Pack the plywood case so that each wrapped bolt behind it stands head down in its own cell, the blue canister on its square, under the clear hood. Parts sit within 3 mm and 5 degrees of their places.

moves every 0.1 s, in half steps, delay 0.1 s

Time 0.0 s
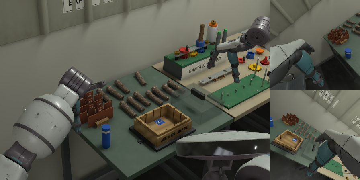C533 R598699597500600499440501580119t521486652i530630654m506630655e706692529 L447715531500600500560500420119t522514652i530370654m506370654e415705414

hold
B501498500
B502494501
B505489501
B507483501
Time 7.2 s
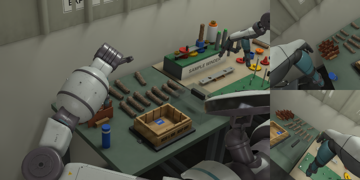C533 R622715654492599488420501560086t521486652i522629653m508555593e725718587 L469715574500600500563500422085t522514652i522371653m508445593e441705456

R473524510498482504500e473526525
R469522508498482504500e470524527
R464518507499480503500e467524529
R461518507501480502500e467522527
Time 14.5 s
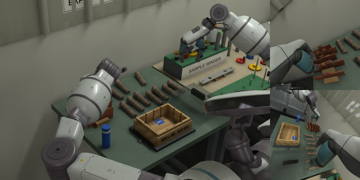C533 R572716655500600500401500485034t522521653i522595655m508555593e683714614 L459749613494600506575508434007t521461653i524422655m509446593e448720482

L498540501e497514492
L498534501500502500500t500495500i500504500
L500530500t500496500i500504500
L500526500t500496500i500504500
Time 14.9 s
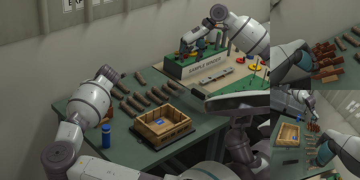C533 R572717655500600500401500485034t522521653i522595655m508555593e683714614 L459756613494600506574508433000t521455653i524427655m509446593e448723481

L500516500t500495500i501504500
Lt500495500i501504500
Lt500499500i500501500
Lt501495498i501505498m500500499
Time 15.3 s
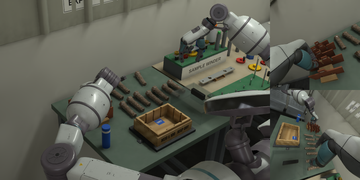C533 R572716655500600500401500485034t522521653i522595655m508555593e683714614 L459758613494600506574508433000t521451654i525430655m509446593e448724481

Lt501490496i501511496m500501496
Lt501487495i502513495
Lm500500496
L502496499t501487495i502513495m500500496
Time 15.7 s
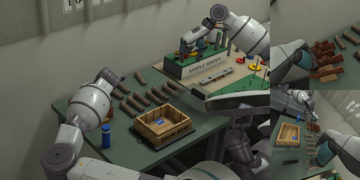C533 R572717655500600500401500485034t522521653i522595655m508555593e683714614 L459758613494600506574508433000t521450653i525432654m509446589e448724481

L502476499m500500496
L500450500t502487496m500500496
L501422502e502458506
L503406501m500500496e503448508
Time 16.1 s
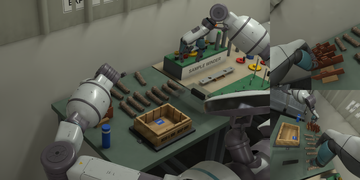C533 R572717655500600500401500485034t522521653i522595655m508555593e683714614 L459749613494600506574508433000t521450653i525432654m509446584e448720482

L517402496e505448511
L536414493m500499497e507456514
L567446489498498501500e509468518
L594480486
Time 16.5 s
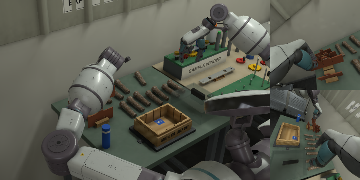C533 R572716655500600500401500485034t522521653i522595655m508555593e683714614 L466732611494600506574508433000t521450653i525432654m509445580e449711485

L609500483497498502500m500499498
L610504482497498502500
L610504482497498502500e520488537
L609502480497496502500
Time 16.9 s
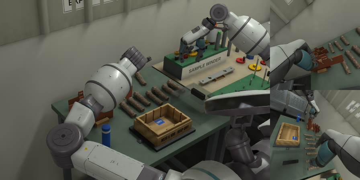C533 R572717655500600500401500485034t522521653i522595655m508555593e683714614 L489732607492600505575509434000t521450653i525432654m509444578e453710492

L610500482e526470543
L610502482498498501500e529434536
L610500482497498502500e537398533
Re500502500 L609498480e545384532
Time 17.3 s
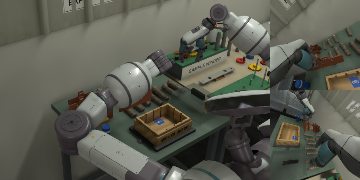C533 R572717655500600500401500485034t522521653i522595655m508555593e683714614 L512733603490599504576510436000t521450653i525432654m509444578e459697499

L609500480496498501500e553398537
L603502482e555412536
L576518488497498499500e542448530
L542530494
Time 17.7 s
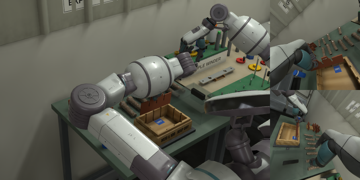C533 R572716655500600500401500485034t522521653i522595655m508555593e683714614 L532734599489599502577510437000t521450653i525432654m509444578e469679506

L515528497
hold
L499500498500500500500
hold
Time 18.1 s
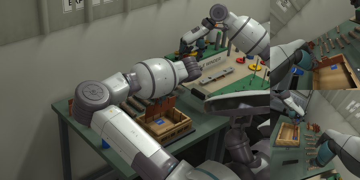C533 R572717655500600500401500484034t522521653i522595655m508555593e682714614 L534737599489599502577510437000t521450653i525432654m509444578e470680508

hold
L499502498502502499500
L498506497503506498500
L497506495506506498500
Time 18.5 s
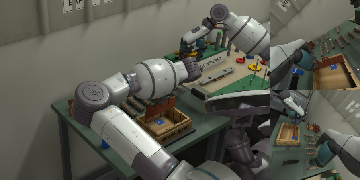C533 R572717655500600500401500485034t522521653i522595655m508555593e683714614 L534738598489599503576510436000t521450653i525432654m509444578e469681507

L497506495506504498500
L499506498
L500510500
L501510502
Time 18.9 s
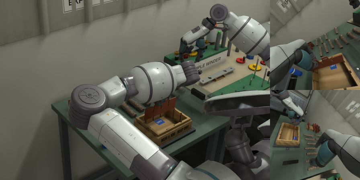C533 R572716655500600500401500485034t522521653i522595655m508555593e683714614 L534739598490599506575511435000t521450653i525432654m509444578e467682506

L501510502
L503508501
L504506502
L504508502
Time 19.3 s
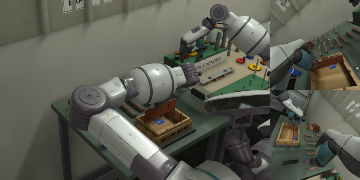C533 R572717655500600500401500485034t522521653i522595655m508555593e683714614 L534741598490599506575511435000t521450653i525432654m509444578e468683506

L501510502
L500512500
L500512500
L500508500
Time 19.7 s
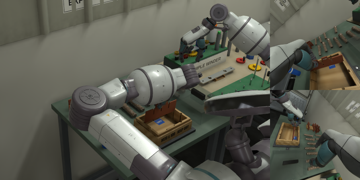C533 R572717655500600500401500485034t522521653i522595655m508555593e682714614 L534744598490599506575511435000t521450653i525432654m509444578e468685507

hold
hold
L498506497502502496500
L494514494504502492500e483510482
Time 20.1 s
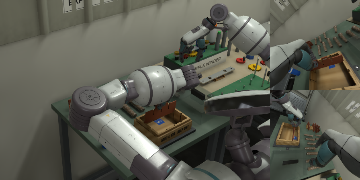C533 R572717655500600500401500485034t522521653i522595655m508555593e683714614 L534744598491599506575511434000t521450653i525432654m509444578e467686506

L491520494504500492500
L492520496504500495500
L499528498502500496500t503487495i502512496
L500534500
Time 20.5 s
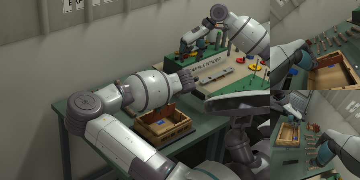C533 R572716655500600500401500485034t522521653i522595655m508555593e682714614 L533749597495599509575509434000t521450653i525432654m509444578e464689504

L500536500
L500532500
L500526500
L500518500e502504503
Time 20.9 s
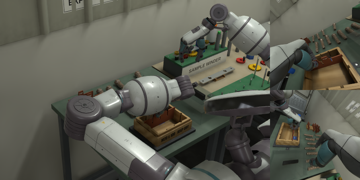C533 R572717655500600500401500485034t522521653i522595655m508555593e683714614 L533756597496600509575509435000t522450653i525431655m509444578e463694505

L500508500
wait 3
Lt501493498i501506498
L500498500t500501500i500501500
Li500499500
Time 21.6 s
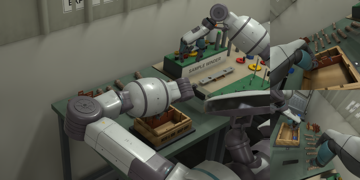C533 R572717655500600500401500485034t522521653i522595655m508555593e682715614 L533757597496600509575509435000t521451653i525431655m509444578e463693505

L500494500
L500468500t501500500i500499500
L496440501t501501500i500499500
L474430508t500505500i499495500m500500501e495464477
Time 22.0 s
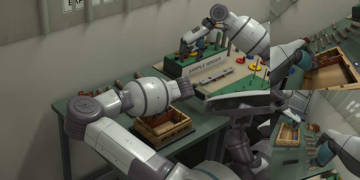C533 R572717655500600500401500485034t522521653i522595655m508555593e682715614 L533752598496599509575509435000t522452653i524429655m509444578e463691504

L447440518t500510500i499492500m500500502e485470467
L421464529t500508500m500501509e476490461
L405492534t500505500m500501506e475504462
L396510535498500501500m500501508
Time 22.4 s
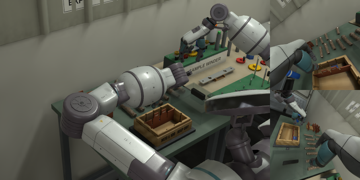C533 R572716655500600500401500485034t522521653i522595655m508555593e683714614 L521742602496600509575509434007t522461653i524422655m509445584e459687497

L395506536m500500506
L396506535m500500506e478518471
L398506534501500502500e482512473
L398506534e487512480
